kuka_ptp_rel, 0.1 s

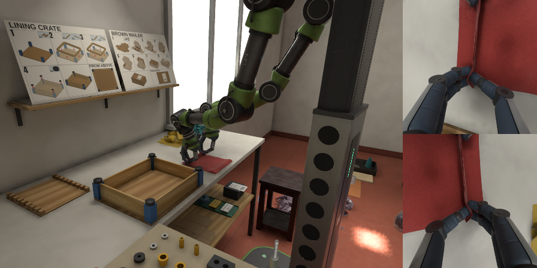R joints -17 19 56 14 -98 1, 526 -31 25, 23 28 -93, 95 14 28, 0, tips 0 -8 145, 12 5 147, -12 5 147. L joints -8 10 69 17 -99 9, 506 105 25, 30 -20 -93, -95 -13 -28, 0, tips 0 7 145, 12 -6 146, -12 -5 146. Torso joints 759. Base. Camera -310 979 553, 61 -73 -31, -76 -65 2

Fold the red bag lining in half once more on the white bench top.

R: PTP_REL {A1 -0.02, A2 0.35, A3 -0.53, A4 0.01, A5 0.16, A6 -0.02}
R: SET_thumb({thumb_x 0.0, thumb_y -10.0, thumb_z 4.0})
R: SET_index({index_x 0.0, index_y 9.9, index_z 2.9})
R: SET_middle({middle_x 0.0, middle_y 11.1, middle_z 3.0})
L: PTP_REL {A1 0.05, A2 0.35, A3 -0.41, A4 -0.02, A5 0.02, A6 -0.06}
L: GRIP(0.4)
L: SET_thumb({thumb_x 0.0, thumb_y 10.0, thumb_z 3.0})
L: SET_index({index_x 0.0, index_y -10.0, index_z 2.0})
L: SET_middle({middle_x 0.0, middle_y -10.0, middle_z 2.0})
